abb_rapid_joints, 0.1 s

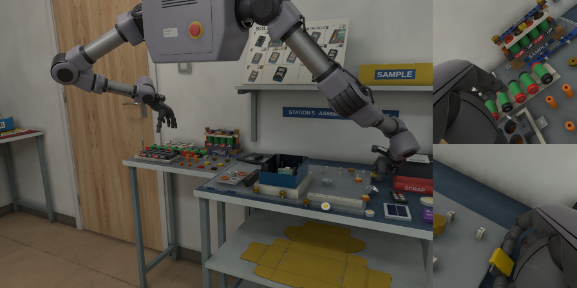R joints 8 38 53 91 -46 -54, 444 -514 5, 10 30 -95, 98 11 13, 15, tips 16 24 108, 22 64 109, 5 44 72, -11 40 64, -27 38 57. L joints -53 51 136 0 -46 51, 275 360 178, 0 0 -100, -100 0 0, 96, tips 15 12 123, 26 -105 124, 5 -106 125, -16 -106 122, -40 -102 103. Torso joints 569. Base. Camera -905 -568 451, 85 48 -23, 49 -87 -3
T_ROB_R: MoveAbsJ [8.0,38.4,53.0,91.2,-45.5,-54.4], vmax, fine, tool0;
T_ROB_R: g_MoveTo 14.6;
T_ROB_R: Set_thumb [15.6,24.4,108.5];
T_ROB_R: Set_index [22.5,64.4,108.7];
T_ROB_R: Set_middle [5.0,43.5,71.6];
T_ROB_R: Set_ring [-11.4,40.2,63.6];
T_ROB_R: Set_little [-27.1,37.6,56.9];
T_ROB_L: MoveAbsJ [-52.6,51.4,135.7,0.5,-46.0,51.1], vmax, fine, tool0;
T_ROB_L: g_MoveTo 96.0;
T_ROB_L: Set_thumb [15.0,12.0,123.1];
T_ROB_L: Set_index [25.9,-105.4,124.4];
T_ROB_L: Set_middle [5.0,-106.2,125.3];
T_ROB_L: Set_ring [-16.1,-106.4,121.7];
T_ROB_L: Set_little [-39.7,-102.0,103.2];
Set_torso [568.8];
Set_base [0.0,0.0,0.0];

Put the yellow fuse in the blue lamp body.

T_ROB_R: g_MoveTo 0.0;
T_ROB_R: Set_thumb [15.6,29.0,107.1];
T_ROB_R: Set_index [21.5,59.6,107.7];
T_ROB_R: Set_middle [5.0,43.5,68.6];
T_ROB_R: Set_ring [-11.4,40.2,60.6];
T_ROB_R: Set_little [-27.1,37.6,54.9];
T_ROB_L: Set_thumb [15.0,11.9,123.1];
Set_base [-0.1,0.2,0.0];
